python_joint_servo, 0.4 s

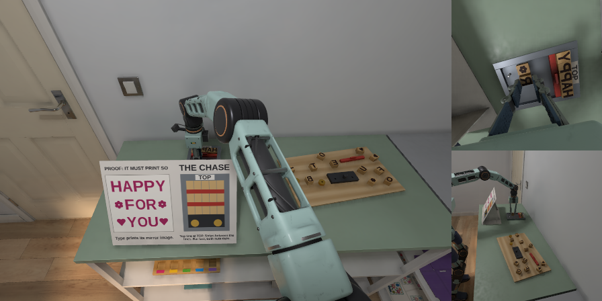R joints -14 72 16 51 -17 60 -58, 650 230 853, -2 -1 -100, 100 -6 -2, 29. Torso joints 428. Base. Camera 1 133 1567, 71 -2 -71, -3 -100 0
arm.servo_j([-0.242, 1.251, 0.271, 0.891, -0.302, 1.051, -1.019])
arm.gripper.move(0.029)
torso.move(0.428)
base.move(0.000, 0.000, 0.000)

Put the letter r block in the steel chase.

arm.servo_j([-0.243, 1.263, 0.269, 0.887, -0.304, 1.039, -1.019])
arm.gripper.move(0.023)
